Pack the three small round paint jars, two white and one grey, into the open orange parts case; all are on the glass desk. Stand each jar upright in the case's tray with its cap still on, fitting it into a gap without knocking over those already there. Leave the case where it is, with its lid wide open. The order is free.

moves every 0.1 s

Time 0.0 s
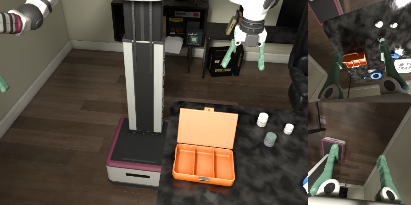C538 R369625425500600500401500513100e392588479 L570616443500600499599500486100e597577497

L500500500500500500460
L505503502501504500460
L513508505502511500460
L523515507504519499500
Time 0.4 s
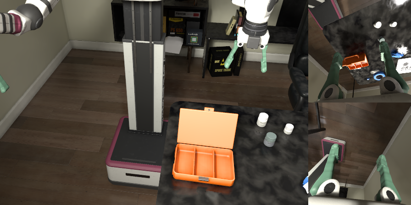C538 R369625425500600500401500513100e392588479 L574619444500600502597500474099e598576499

L532521509505525498500
L537524508505529497460
L539525506505531496466
L538526502504531496500
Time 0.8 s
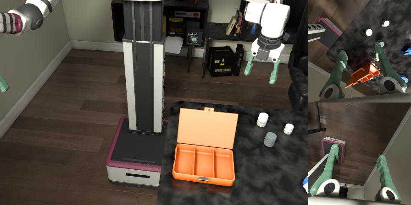C538 R370625425500600500401500513100e392588479 L591630447506599509576501434067e598579503

L538526497504531495500
L537526493504531494500
L536526489503531493500
L535526485502531493500
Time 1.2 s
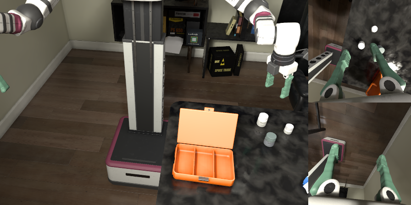C538 R370625425500600500401500513100e392588479 L607641443518598508537501407055e592590501

L534525481501531493500
L530523480500529493500
L525519480499525493500
L519514483499520495500
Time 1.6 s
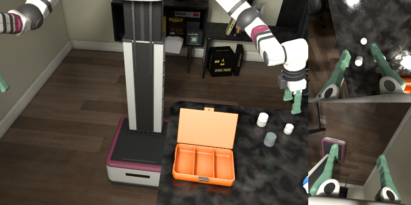C538 R370625425500600500401500513100e392588479 L620651435528596500497501400055e585596494

L513510487499515496500
L507506491498509497500
hold
L500500499
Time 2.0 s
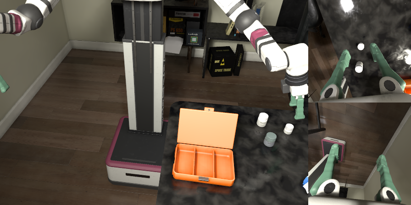C538 R369625425500600500401500513100e392588479 L622653432530595496486500401055e583597492

hold
hold
R500503500 L500503500
R500509500e500509500 L500510500e499510499
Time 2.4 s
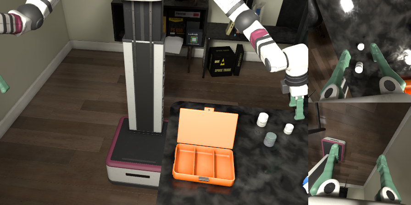C538 R370626425500600500401500513100e392588479 L623654432530595496486500401055e583597492

R500516500e499517500 L500516500e500517500
R500517500e499519500 L500517499e501519500
R500512500e499514500 L500512499e501514500
R500505500 L500505500
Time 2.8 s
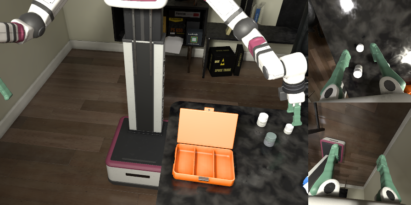C538 R370632424500600500401500513100e392596479 L622661432530595496486500401055e583605492

hold
hold
hold
hold
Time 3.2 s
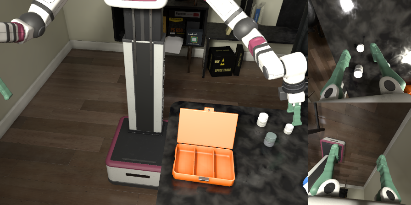C538 R370632425500600500401500513100e392596479 L623661432530595496486500401055e583605492

L501508500
L502517500501500500500
L501519499
L500518499
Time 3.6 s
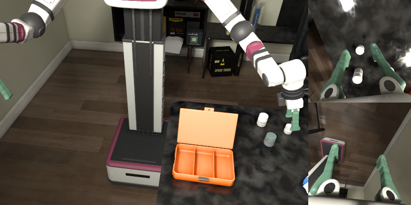C538 R370632425500600500401500513100e392596479 L623667432530595497486501401055e580606489

L500516500
L499514500
L500510501
L500506500
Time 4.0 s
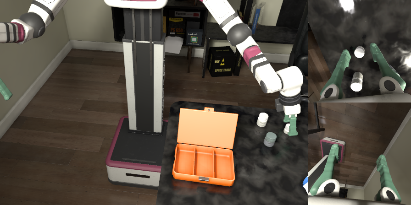C538 R370632425500600500401500513100e392596479 L623673432530595497486501401055e577608487

hold
hold
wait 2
L500500500500500500460
L500500500500500500460
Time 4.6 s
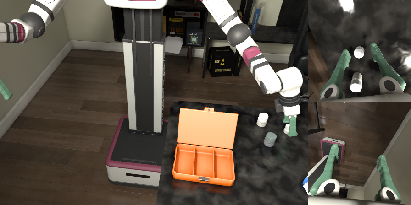C538 R370632425500600500401500513100e392596479 L623673432530595496486501401055e576608486

L500500500500500500460
L500500501500500500460
L500500501500500500460
L500500500500500500462
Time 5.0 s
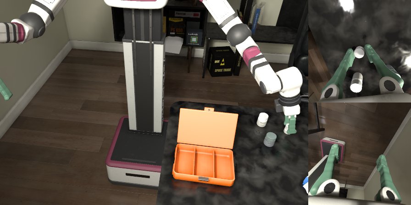C538 R370632425500600500401500513100e392596479 L623674432530595496486501401026e576608486

hold
hold
hold
hold
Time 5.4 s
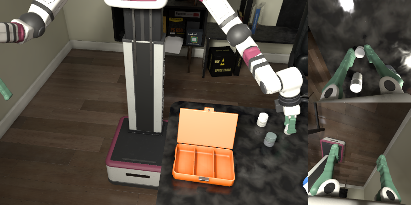C538 R370632425500600500401500513100e392596479 L623674432530595496486501401025e576608486

hold
hold
L500495500
L500486500499500500500
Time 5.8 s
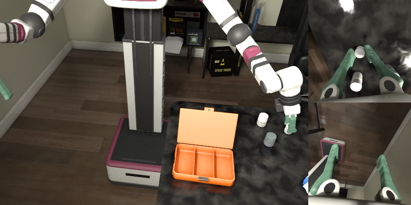C538 R370632424500600500401500513100e392596479 L623672432531595496486500401025e577608487

L497475497499501500500
L491465492500504500500
L481466482500505500500
L471478472500506500500
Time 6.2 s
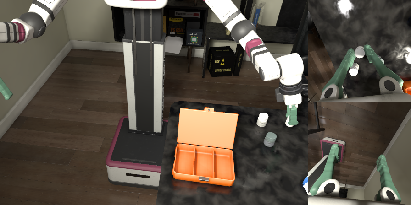C538 R370632425500600500401500513100e392596479 L617658426531595493480499402025e580606489

L465489465501506500500
L464496463501506500500
L462499465500506500500
L461500467499507500500
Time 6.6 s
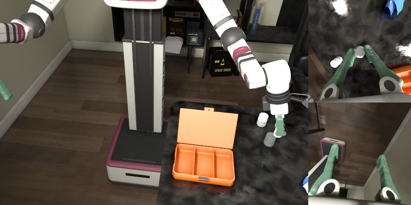C538 R369632424500600500401500513100e392596479 L600657410530595491471500404025e568607476

L459500470499507500500
R500500501 L457500473500506500500
L455499476500506500500
L453499479500506500500
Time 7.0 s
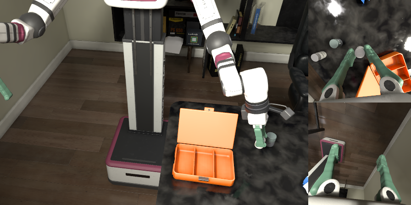C538 R370632425500600500401500513100e392596479 L580657399529595488462500408025e554607466

L452500484500506500500
L451500488499507500500
L450500490499507500500
L450500492500506500500
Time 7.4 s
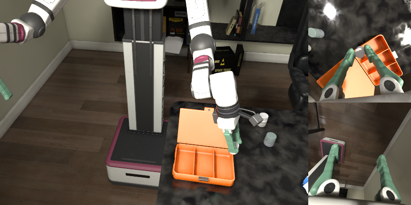C538 R370632425500600500401500513100e392596479 L561657394528595485453500412025e540608463

L453501493500506501500
L460502494500505501500
L468503495500504500500
L477504497500503500500
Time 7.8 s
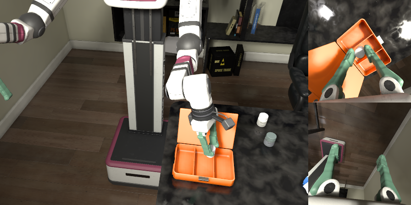C538 R369632425500600500401500513100e392596479 L541658391526595483446500416025e528607461

L487504498
L495502500
hold
hold
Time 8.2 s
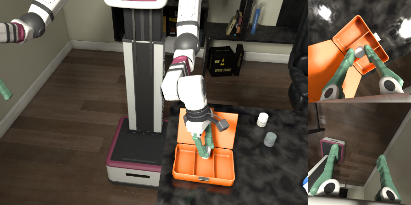C538 R370632425500600500401500513100e392596479 L539659391526595483446500416025e526606461

L501509501501501500500
L501519501
L501521501
L500520500
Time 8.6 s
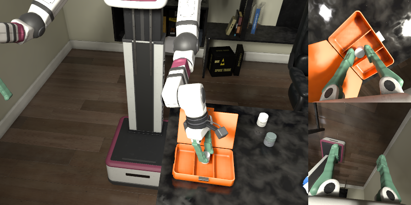C538 R369632425500600500401500513100e392596479 L539667391526595484445501417025e525606461

L500518500
L500514500
L500509500
L500505500
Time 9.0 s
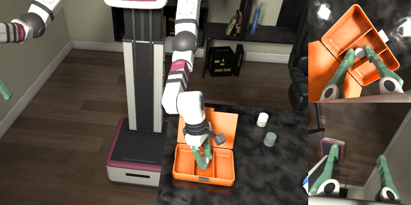C538 R369632425500600500401500513100e392596479 L539672391526595483445500417025e524604459

hold
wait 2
L500500500500500500512
hold
hold
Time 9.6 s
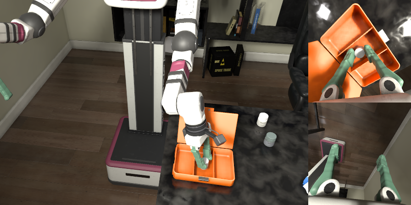C538 R369632425500600500401500513100e392596479 L539673391526595483445500417025e524603459

hold
hold
hold
L501499501
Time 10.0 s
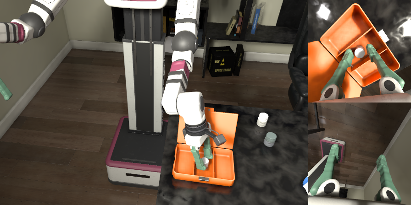C538 R369632425500600500401500513100e392596479 L539672391526595483445500417037e524603459

L501492500
L502483500500501501500
L512473500501503502500
L525470501502506503500
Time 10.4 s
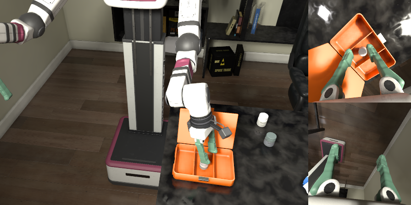C538 R369632425500600500401500513100e392596479 L543663391523596483442500419037e528606461

L537479501503508503500
L546491501503509504500
L550498501503509504500
L550499501503508504500
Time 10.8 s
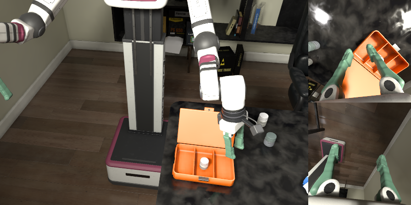C538 R370632425500600500401500513100e392596479 L563660392516598485432500427037e542605461

L549499505503508503500
L548499510503509503500
L545500518503509503500
L541499526503508503500
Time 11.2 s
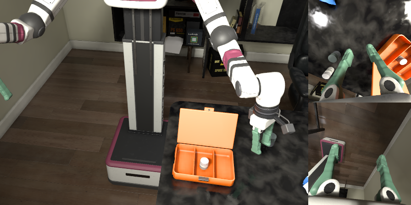C538 R369632425500600500401500513100e392596479 L584660397509599488422500437037e556599461

L535500535504508503500
L528500541504509503500
L520500546504509502500
L513500549504508502500
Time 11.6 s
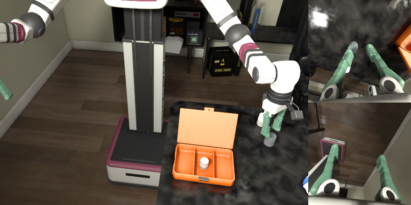C538 R370632425500600500401500513100e392596479 L596660416505600493415500448037e572605476

L510500550504508503500
L510501549504508503500
L508502543504507503500
L507503536504506502500
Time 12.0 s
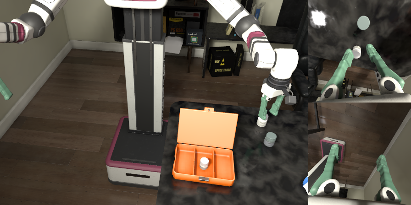C538 R370632425500600500401500513100e392596479 L600660436501600498409500459037e586604496

L505505527503505502500
L503506518502503502500
L502504509
hold
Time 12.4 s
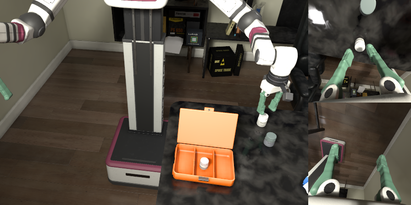C538 R369632425500600500401500513100e392596479 L601662443500600500407500462037e590602504

L500501500
hold
L499500500500500500518
hold
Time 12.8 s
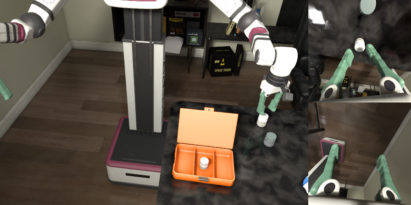C538 R370632425500600500401500513100e392596479 L601662443499600500407500462037e589602503

hold
hold
hold
hold
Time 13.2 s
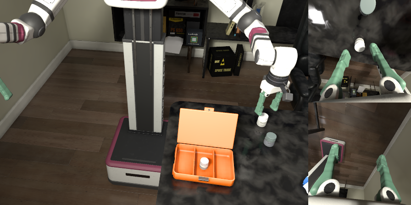C538 R370632425500600500401500513100e392596479 L601662443499600500407500462055e589602503

L500501500
L500509500
L499516499500501499500
L499517499
